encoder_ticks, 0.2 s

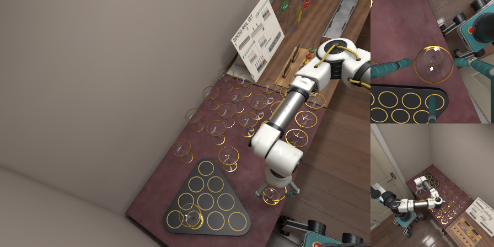R joints 77 46 -93 118 -105 83 139, 378 -114 148, 0 0 -100, -41 91 0, 93, tips 0 -53 199, 46 27 199, -46 26 199. Torso joints 415. Base. Camera 412 174 1069, 37 -41 -83, -90 -40 -20
2923,2572,985,3389,851,2990,3628,93,0,-53,199,46,27,199,-46,26,199,415,0,0,2048

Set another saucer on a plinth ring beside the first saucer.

2921,2590,978,3408,846,2984,3619,94,0,-53,199,46,27,199,-46,27,199,415,0,0,2048
